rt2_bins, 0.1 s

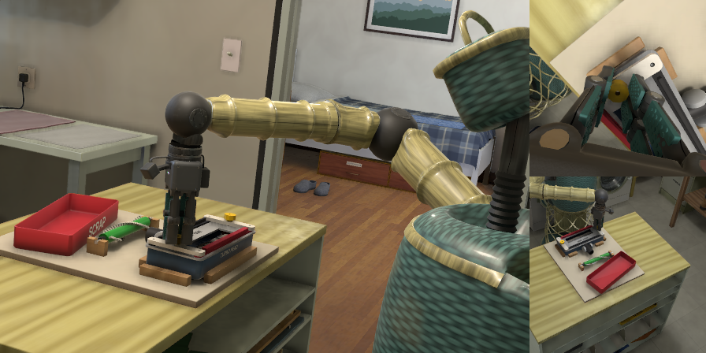R 658 119 106, -1 0 -100, 90 -43 -2, 22. Camera -547 1063 575, 70 -68 -22, -67 -73 11

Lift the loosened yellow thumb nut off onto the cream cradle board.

0 133 133 132 128 128 95 255
